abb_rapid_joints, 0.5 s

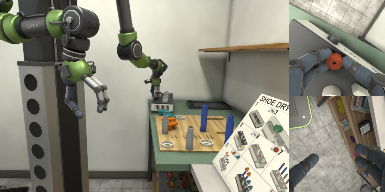R joints -1 -46 139 0 -111 1, 199 -219 239, 37 0 -93, 93 0 37, 60, tips 0 -39 145, 12 38 146, -12 38 146. L joints 76 6 75 -37 -61 -112, 131 667 94, 0 -1 -100, -67 75 -1, 16, tips 0 16 145, 12 -17 147, -12 -19 147. Torso joints 839. Base. Camera 520 -685 396, -32 92 -21, 94 33 1
T_ROB_R: MoveAbsJ [-0.9,-45.8,138.9,0.3,-111.4,0.9], vmax, fine, tool0;
T_ROB_R: g_MoveTo 59.6;
T_ROB_R: Set_thumb [0.0,-39.1,145.1];
T_ROB_R: Set_index [11.5,37.6,146.3];
T_ROB_R: Set_middle [-11.5,37.6,146.3];
T_ROB_L: MoveAbsJ [76.3,5.8,74.9,-36.6,-61.5,-112.3], vmax, fine, tool0;
T_ROB_L: g_MoveTo 16.4;
T_ROB_L: Set_thumb [0.0,15.8,144.8];
T_ROB_L: Set_index [11.5,-16.9,146.7];
T_ROB_L: Set_middle [-11.5,-18.5,147.0];
Set_torso [838.6];
Set_base [0.0,0.0,0.0];

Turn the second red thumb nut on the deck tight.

T_ROB_R: g_MoveTo 60.0;
T_ROB_R: Set_thumb [0.0,-39.6,144.9];
T_ROB_R: Set_index [11.5,37.4,146.4];
T_ROB_R: Set_middle [-11.5,37.4,146.4];
T_ROB_L: MoveAbsJ [82.0,1.0,80.2,-6.4,-40.9,-170.3], vmax, fine, tool0;
T_ROB_L: g_MoveTo 1.6;
T_ROB_L: Set_thumb [0.0,7.7,141.8];
T_ROB_L: Set_index [11.5,-10.9,144.7];
T_ROB_L: Set_middle [-11.5,-10.6,144.0];
Set_base [0.1,-0.1,0.0];
